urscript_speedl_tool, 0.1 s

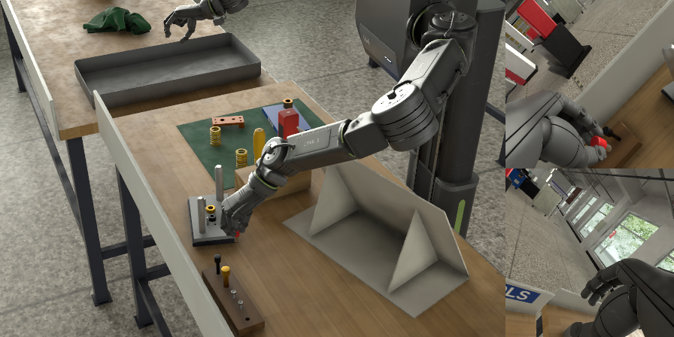R -222 798 1837, -43 90 6, -89 -44 12, 29, tips 12 19 105, 20 60 106, 5 59 106, -8 34 56, -17 33 50. L -43 963 1182, -2 100 -1, 95 2 31, 8, tips 13 -27 105, 21 -48 106, 5 -47 106, -8 -34 53, -17 -33 47. Base. Camera 1093, 0 56 83, 100 1 0

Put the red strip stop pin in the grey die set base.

speedl(in_tool([-0.003, 0.001, 0.002, 0.00, 0.00, 0.00]), a=5) # right
rq_move(164) # right
set_thumb([0.000, 0.000, 0.000]) # right
set_index([0.000, 0.000, 0.000]) # right
set_middle([0.000, 0.000, 0.000]) # right
set_ring([0.000, 0.000, 0.000]) # right
set_little([0.000, 0.000, 0.000]) # right
speedl(in_tool([0.241, 0.002, -0.002, 0.00, 0.01, 0.59]), a=5) # left
rq_move(255) # left
set_thumb([0.000, 0.000, 0.000]) # left
set_index([0.000, 0.000, 0.000]) # left
set_middle([0.000, 0.000, 0.000]) # left
set_ring([0.000, 0.000, 0.000]) # left
set_little([0.000, 0.000, 0.000]) # left
set_base([0.000, 0.000, 0.00])
